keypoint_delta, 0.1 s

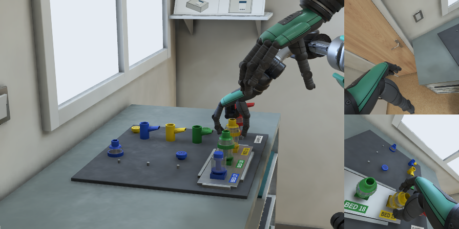R 164 473 1459, 1 100 1, -89 1 45, 55, tips 15 12 124, 24 82 125, 7 82 125, -10 40 64, -22 40 59. L 184 217 926, 1 100 0, 99 -1 11, 96, tips 15 12 123, 21 -106 124, 4 -106 125, -13 -107 122, -28 -104 102. Base. Camera 553, 0 28 96, 100 2 0

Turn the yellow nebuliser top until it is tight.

R501500501512501537487501463t500500500i500500500m500500500r500500501l500500500 L500500500
